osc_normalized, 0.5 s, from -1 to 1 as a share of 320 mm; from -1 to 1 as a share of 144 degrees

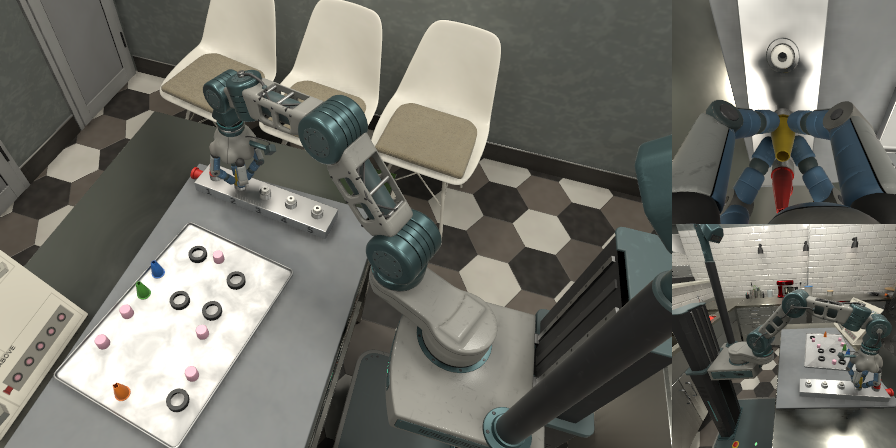R 644 -251 81, 0 0 -100, 79 62 0, 19, tips 0 -19 157, 18 0 157, 0 18 157, -20 0 157. Base. Camera 228 496 993, 13 -59 -79, -96 -28 5

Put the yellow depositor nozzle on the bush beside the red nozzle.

[-0.001, 0.000, 0.007, 0.000, 0.000, 0.000, 0.67, 0.000, -0.033, 0.010, 0.049, 0.000, 0.017, 0.000, 0.050, 0.018, -0.049, 0.000, 0.017, 0.000, 0.000, 0.000]
